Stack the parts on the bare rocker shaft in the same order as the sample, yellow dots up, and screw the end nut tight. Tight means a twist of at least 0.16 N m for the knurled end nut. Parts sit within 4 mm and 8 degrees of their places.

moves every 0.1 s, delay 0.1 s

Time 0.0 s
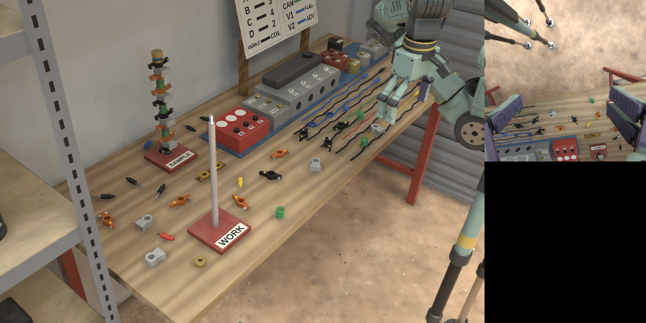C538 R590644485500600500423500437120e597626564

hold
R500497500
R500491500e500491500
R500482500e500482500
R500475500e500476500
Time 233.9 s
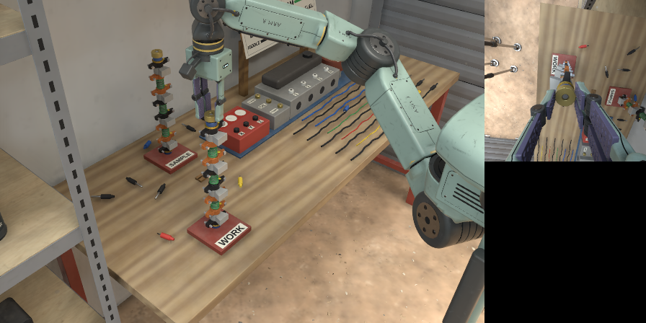C538 R484646486500600500422500563030e568615491

R500500500500555500500e500499500
R500500500500555500500e499503502
R500500500500554500500
R500500500500556500500e499502501
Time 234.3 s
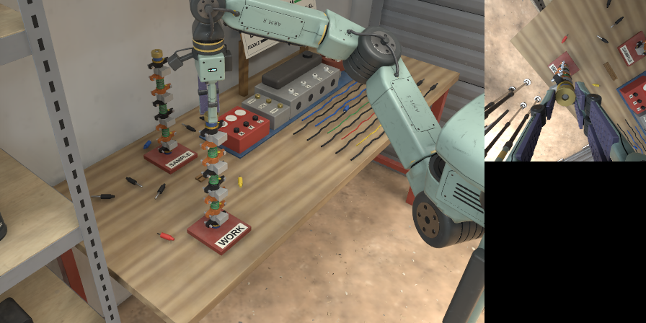C538 R484646486500600500488500599030e569614491

R500500500500556500500
R500500500500556500500e499502501
R500500500500555500500e499502501
R500500500500554500500
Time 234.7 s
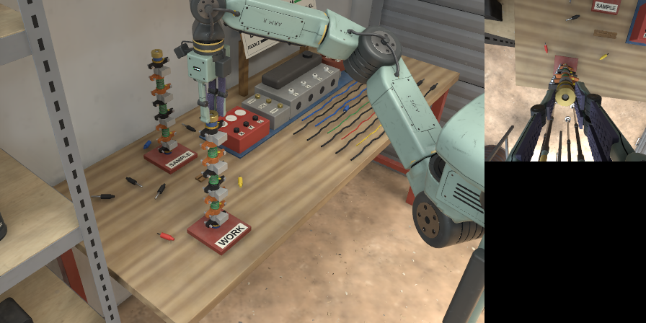C538 R484646486500600500561500579030e569614491

R500500500500555500500e500501500
R500500500500554500500
R500500500500556500500e499504502
R500500500500556500500
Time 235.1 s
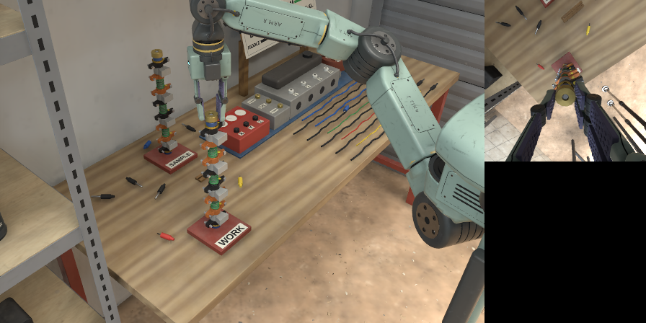C538 R484646486500600500599500513030e569614490

R500500500500555500500e501499500
R500500500500554500500e500501501
R500500500500553500500
R500500500500545500500
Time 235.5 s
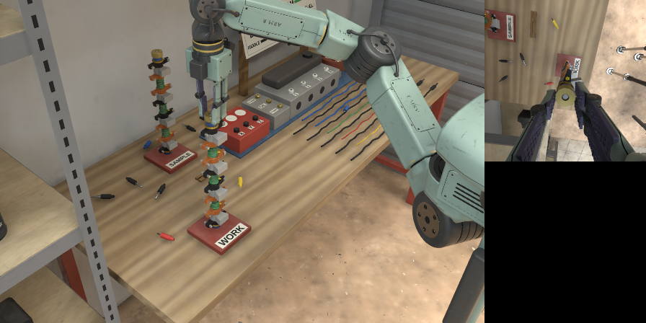C538 R484646486500600500580500440030e569614491

R500500500500537500500
R500500500500521500500
hold
hold
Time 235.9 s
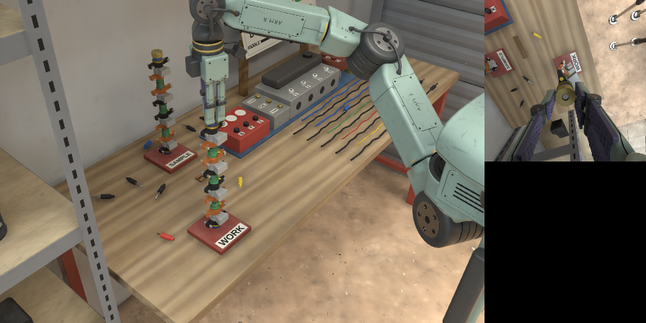C538 R484646486500600500547500412030e570611489

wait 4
R500501500
hold
hold
R500501500500487500510
R500501500500473500509
R500500500500458500500
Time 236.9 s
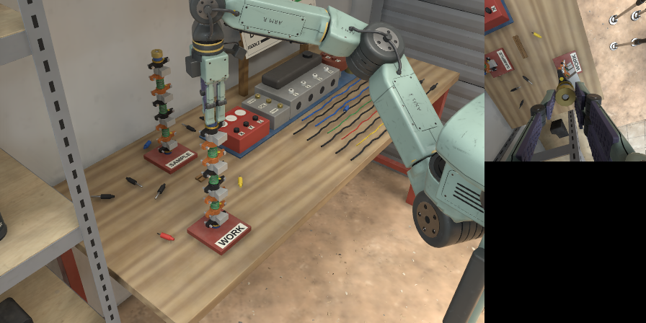C538 R484646486500600501552500415031e570612489

R500500500500450500500e495514507
R500500500500446500500
R500501500500445500500
R500500500500444500500
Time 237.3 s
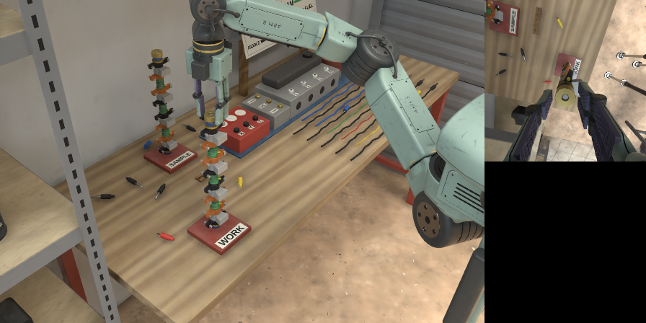C538 R484646486500600500594500465040e568617492

R500500500500444500500
R500500500500444500500
R500500500500446500500
R500500500500444500500
